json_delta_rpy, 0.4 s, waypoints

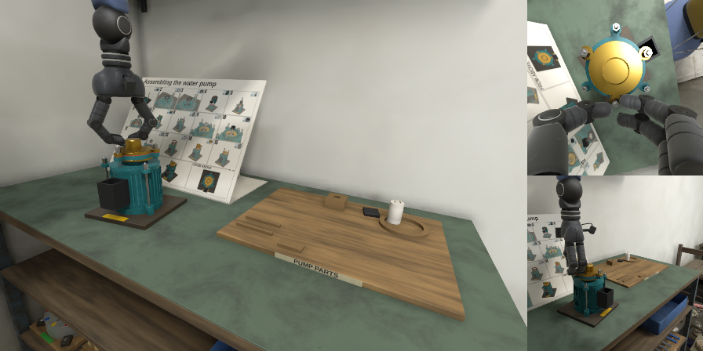R 708 -17 164, 0 0 -100, -80 60 0, 9, tips 0 -17 159, 15 16 160, -15 13 159. Base. Camera 142 -498 303, 93 20 -30, 22 -97 4

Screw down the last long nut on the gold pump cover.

{"arm": {"position": {"x": -5.2, "y": 1.0, "z": -0.4}, "rotation": {"roll": 0.1, "pitch": -0.1, "yaw": 36.8}, "grip": 0.00, "thumb": {"thumb_x": 0.0, "thumb_y": 5.0, "thumb_z": 0.0}, "index": {"index_x": 0.0, "index_y": -5.2, "index_z": 0.0}, "middle": {"middle_x": 0.0, "middle_y": -3.3, "middle_z": 1.6}}}
